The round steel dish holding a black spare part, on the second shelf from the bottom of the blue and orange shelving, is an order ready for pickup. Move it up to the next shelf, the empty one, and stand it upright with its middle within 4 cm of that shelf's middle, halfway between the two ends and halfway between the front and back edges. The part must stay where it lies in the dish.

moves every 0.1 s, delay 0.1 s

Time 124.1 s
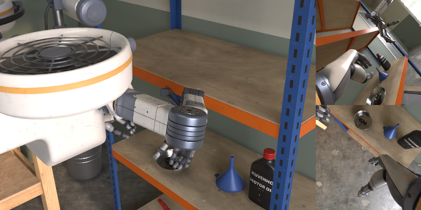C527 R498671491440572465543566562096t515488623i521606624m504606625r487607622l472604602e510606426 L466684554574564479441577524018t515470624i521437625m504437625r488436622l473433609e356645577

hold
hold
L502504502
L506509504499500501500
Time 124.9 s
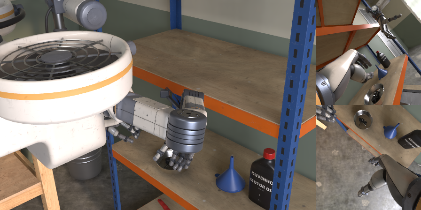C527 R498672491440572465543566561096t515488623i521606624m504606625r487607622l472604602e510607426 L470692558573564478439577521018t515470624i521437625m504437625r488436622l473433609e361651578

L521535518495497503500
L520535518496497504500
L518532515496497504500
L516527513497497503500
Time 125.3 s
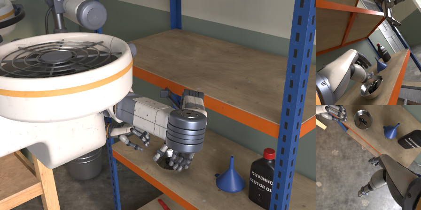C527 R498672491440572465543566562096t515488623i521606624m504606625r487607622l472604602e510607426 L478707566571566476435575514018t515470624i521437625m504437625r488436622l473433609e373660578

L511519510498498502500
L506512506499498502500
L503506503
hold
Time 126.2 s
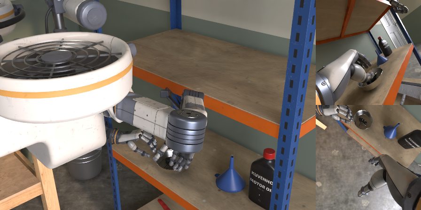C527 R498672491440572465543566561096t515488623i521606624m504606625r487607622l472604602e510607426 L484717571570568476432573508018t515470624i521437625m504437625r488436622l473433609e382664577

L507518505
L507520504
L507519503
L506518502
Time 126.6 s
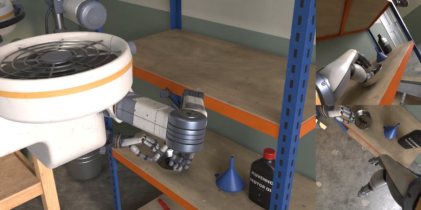C527 R498672491440572465543566561096t515488623i521606624m504606625r487607622l472604602e510607426 L486724573570567476432573508018t515470624i521437625m504437625r488436622l473433609e389667576

L506518502
L506518501
L505516501
L503512501
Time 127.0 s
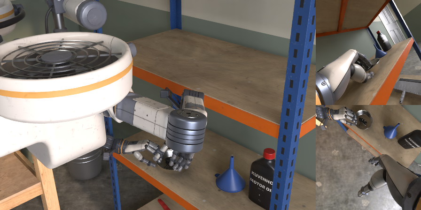C527 R498672491440572465543566561096t515488623i521606624m504606625r487607622l472604602e510607426 L489733574570567476432573508018t515470624i521437625m504437625r488436622l473433609e401671573

L502508500
hold
hold
hold
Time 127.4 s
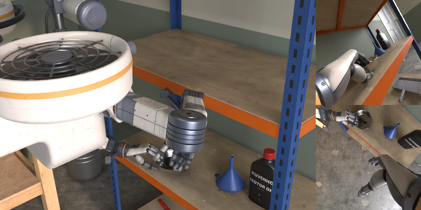C527 R498672491440572465543566562096t515488623i521606624m504606625r487607622l472604602e510607426 L490736574570567476432573508018t515470624i521437625m504437625r488436622l473433609e404671572

Lt500495500i500505500m500505500r500505500l500505500
hold
Lt500495500i500505500m500505500r500506500l500505500
Lt500496500i500500499m500505500r500506500l500505500
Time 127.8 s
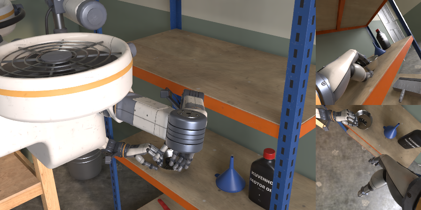C527 R498672491440572465543566561096t515488623i521606624m504606625r487607622l472604602e510607426 L490735574570567476432573508010t515465624i521440626m504441625r488441622l473438609e404671572

Lt500496500i500499500m500505500r500506500l500505500
Lt500496500m500505500r500506500l500505500
Lt500496500m500505500l500505500
Lt500496500l501500500
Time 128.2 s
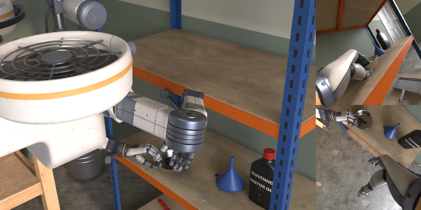C527 R498672491440572465543566561096t515488623i521606624m504606625r487607622l472604602e510607426 L490735574570567476432573508004t515461624i521438626m504447626r487447622l472443610e404671572

L500500501t501494498i500505499m500502499l501502499
L500498501t502481492i499512496m500505497l500503499
L500493500t504470484i499518493m501509495l500502499
L500487500t504468482i499518492m501509494l500503499
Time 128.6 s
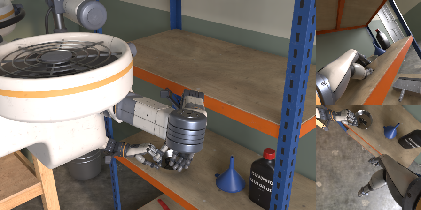C527 R498672491440572465543566561096t515488623i521606624m504606625r487607622l472604602e510607426 L490735574569568476432573509000t516457623i521441625m504449625r488449622l472444609e402671573

L500484501t503469483i499520492m501510494r500502500
L501483501
L501485500t501470484
L500489500i501521491
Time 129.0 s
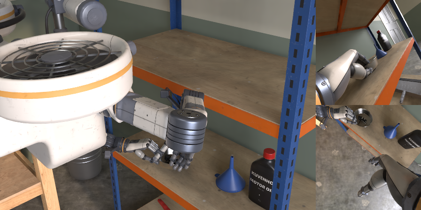C527 R498672491440572465543566561096t515488623i521606624m504606625r487607622l472604602e510607426 L490729575569568476431572508000t518456623i519440625m505449625r487450622l472446609e397669574

L499493500
hold
Lt497470483i496519492m500508496
hold
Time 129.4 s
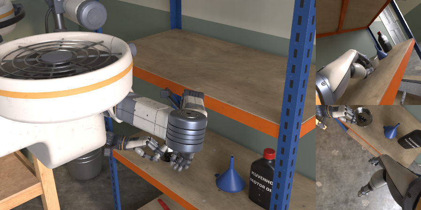C527 R498672491440572465543566561096t515488623i521606624m504606625r487607622l472604602e510607426 L490727575569568476432572508000t520457623i523441626m505450624r488451622l474446609e394669575

hold
L499496498500501498500t497470483i500521491
L496493497500502498500
L492487494500503499500
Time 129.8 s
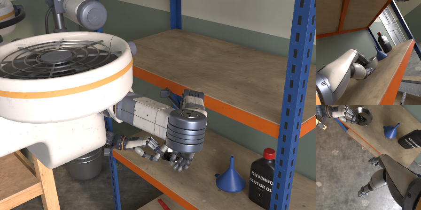C527 R498672491440572465543566561096t515488623i521606624m504606625r487607622l472604602e510607426 L489726574570567475433573509000t519456623i522441625m504451625r488451622l472446609e393668576

L489482492500505500500t495470483i498520491l501501500
L485475489500507499500
L482470486500507499500
L479466483500508499500
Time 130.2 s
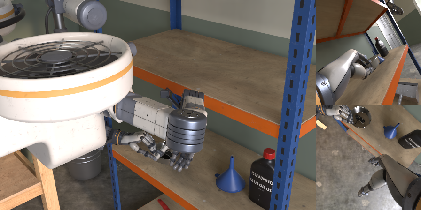C527 R498672491440572465543566561096t515488623i521606624m504606625r487607622l472604602e510607426 L483716569567568469433573515000t520457623i524441625m504451625r487450622l473445609e383663581

L478463482500510499500
L477461481500511498500t493470484i496519492l501503499
L477461481500510498500
L477461481499510499500
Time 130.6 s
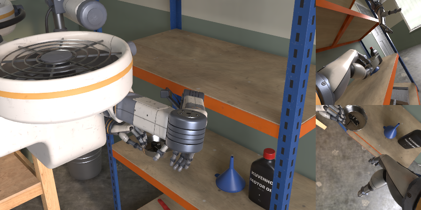C527 R498672491440572465543566561096t515488623i521606624m504606625r487607622l472604602e510607426 L473700560562568461436573525000t519456623i521441625m504450625r487450622l474446609e373651588

L477461481499510499500
L477462481500510498500
L478462481500510498500t493471483i499521491l501501500
L480464482499510499500
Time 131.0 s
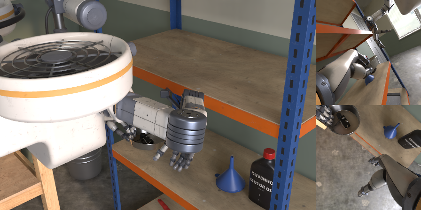C527 R498672491440572465543566561096t515488623i521606624m504606625r487607622l472604602e510607426 L463683551555568452440573534000t519456623i522441626m504450625r487450622l474447609e366638594

L481467484499509499500
L484474487499507499500t491470483i496519492m501507496r500502498
L488479490499506499500
L492486493t491470483r501503498
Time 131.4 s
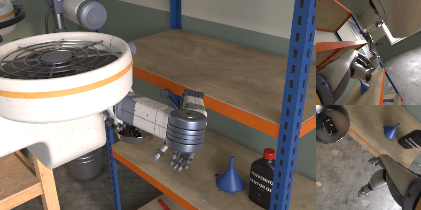C527 R498672491440572465543566561096t515488623i521606624m504606625r487607622l472604602e510607426 L456672544549568446444573540000t519457623i523441626m505450625r487451621l474446609e364628597

L495491496500502499500
hold
L500498500499501499500
hold
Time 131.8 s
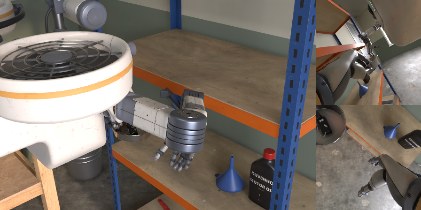C527 R498672491440572465543566562096t515488623i521606624m504606625r487607622l472604602e510607426 L455669543548568445445573541000t519457623i523441626m505450625r488451621l474446609e363625597

Lt490471483m499506496l501503499
hold
R500497500 L500497500
R500493500e500492500 L500492500e500493500
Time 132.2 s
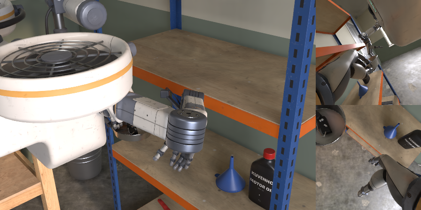C527 R498672491440572465543566561096t515488623i521606624m504606625r487607622l472604602e510607426 L455669543548567444446573541000t518457623i523441626m504450624r488451621l474446609e363626597

R500488500e500486500 L500487500e500487500
R500484500e500483500 L500483500e500483499
R500480500e500480500 L500479500i497520491m501507496e500480499
R500476500e500476500 L500475500e499476500
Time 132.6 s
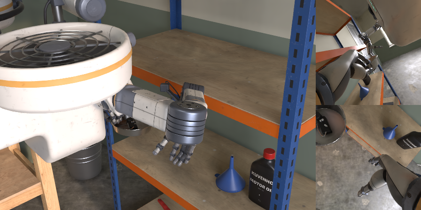C527 R498665491440572465543566562096t515488623i521606624m504606625r487607622l472604602e510602426 L455663543548567444446573541000t518457623i523441626m504450624r488451621l474446609e363621597

R500473500e499475499 L500472500e499474501
R500474500e499477499 L500473500e499475501
R500478500e499479500 L500477500e500478500
R500478500e500478500 L500477500e500478500
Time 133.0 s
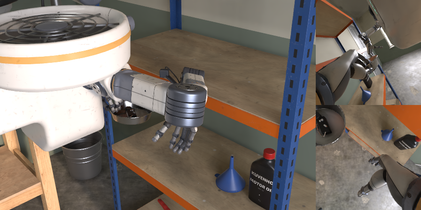C527 R498653491440572465543566561096t515488623i521606624m504606625r487607622l472604602e510589426 L454651543548567444445573541000t518457623i523441626m504450624r488451621l474446609e363607597

R500479500e500479500 L500479500e500480500
R499481500e500481500 L500481500e500481500
R499481500e500480500 L500480500e500481499
R500479500e500478500 L501477500e499479499
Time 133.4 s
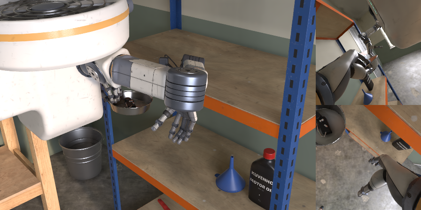C527 R498645491440572465543566561096t515488623i521606624m504606625r487607622l472604602e510582426 L454643543548567444446573541000t518457623i523441626m504450624r488451621l474446609e363600597

R500478500e500478500 L500477500e500478500
R500478500e500478500 L500477500e500478500
R500479500e500478500 L500478500e500479500
R500479500e500479500 L500478500e500479500
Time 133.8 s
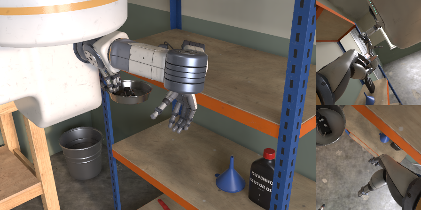C527 R498635491440572465543566561096t515488623i521606624m504606625r487607622l472604602e510572426 L455633543548567444446573541000t518457623i523441626m504450624r488451621l474446609e363591597

R500479500e499480499 L500478500m501507497l500503498e499479500
R500479500e499480499 L500479500e499480500
R500481500e500481500 L500481500e500481500
R500480500e500480500 L500479500e500480500
